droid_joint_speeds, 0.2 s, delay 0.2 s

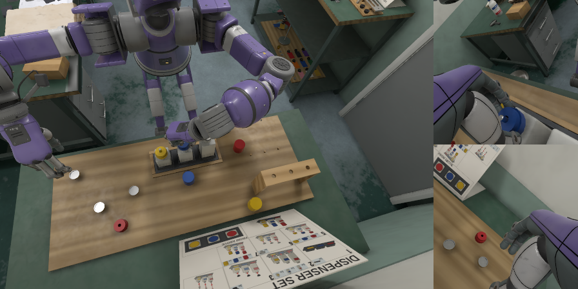R joints 148 78 -87 113 90 -80 27, 487 -317 239, 0 0 -100, 99 17 0, 51, tips 14 14 124, 24 79 125, 7 80 125, -10 40 66. L joints 123 29 -78 92 120 -79 -60, 465 -4 142, 6 -3 -100, 53 85 0, 33, tips 16 -21 124, 23 -70 125, 6 -68 125, -10 -43 56. Torso joints 346. Base. Camera 767 -14 766, -39 17 -90, 26 96 7

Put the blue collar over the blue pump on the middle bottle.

[0.01, 0.00, 0.01, 0.00, 0.00, -0.01, 0.00, 0.47, 0.000, 0.000, 0.000, 0.000, 0.000, 0.000, 0.000, 0.000, 0.000, 0.000, 0.000, 0.000, 0.11, -0.54, -0.12, -0.63, 0.06, -0.97, -1.45, 0.80, -0.006, 0.001, 0.004, 0.000, 0.000, 0.000, 0.000, 0.000, 0.000, 0.000, 0.000, 0.000, -0.002, 0.000, 0.000, 0.00]
